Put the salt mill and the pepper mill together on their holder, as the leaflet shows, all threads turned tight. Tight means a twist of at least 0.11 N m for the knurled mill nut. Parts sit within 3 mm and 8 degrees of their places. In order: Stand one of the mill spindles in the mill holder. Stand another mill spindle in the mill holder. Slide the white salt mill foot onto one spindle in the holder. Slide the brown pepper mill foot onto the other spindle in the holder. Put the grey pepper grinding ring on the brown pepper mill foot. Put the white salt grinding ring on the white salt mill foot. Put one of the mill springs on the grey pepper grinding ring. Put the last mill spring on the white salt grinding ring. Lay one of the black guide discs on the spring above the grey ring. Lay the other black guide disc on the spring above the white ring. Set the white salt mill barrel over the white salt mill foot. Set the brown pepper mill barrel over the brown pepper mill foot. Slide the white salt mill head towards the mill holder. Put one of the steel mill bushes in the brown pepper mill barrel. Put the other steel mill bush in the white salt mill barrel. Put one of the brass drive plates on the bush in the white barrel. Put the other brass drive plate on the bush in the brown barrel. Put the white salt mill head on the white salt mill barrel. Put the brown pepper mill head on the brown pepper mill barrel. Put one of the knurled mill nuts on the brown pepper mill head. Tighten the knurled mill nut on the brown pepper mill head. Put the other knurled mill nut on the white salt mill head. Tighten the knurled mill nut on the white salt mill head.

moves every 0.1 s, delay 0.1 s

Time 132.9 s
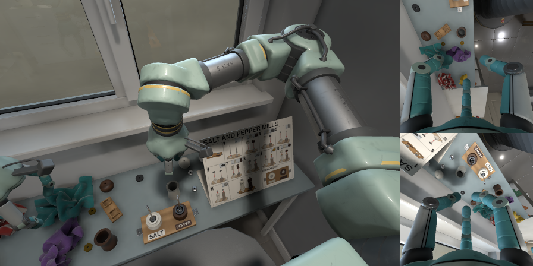C544 R481597323490598516419501441025t500479647i518510647m482510647e551536344 L415594289500600501571500429060t500538647i533481647m467481646e373515235 E479544

B500471562
B500467570
B500466574
B500466575
B500467572
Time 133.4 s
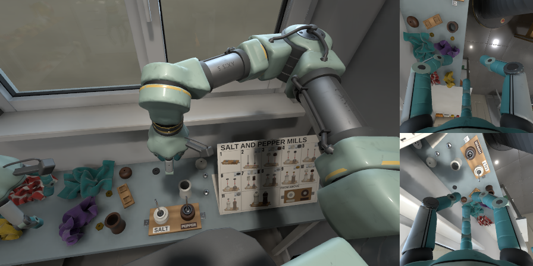C544 R481597323489598516419501441025t500479647i518510647m482510647e549536345 L414593289500600501571500429060t500538647i533481647m467481646e372515234 E479544

B500470566
B500474557
B500479546
B500485533
B500492518
